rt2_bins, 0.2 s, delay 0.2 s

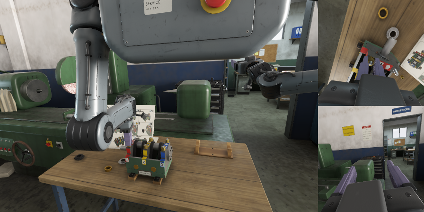R 535 -207 1333, 97 16 19, 14 -98 10, 80. L 273 328 974, 0 1 -100, 97 25 0, 16. Base. Camera -401 -48 1370, 92 28 -28, 28 -96 -5

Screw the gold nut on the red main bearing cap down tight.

0 128 128 128 128 128 128 38 128 128 128 128 128 65 254 128 128 128
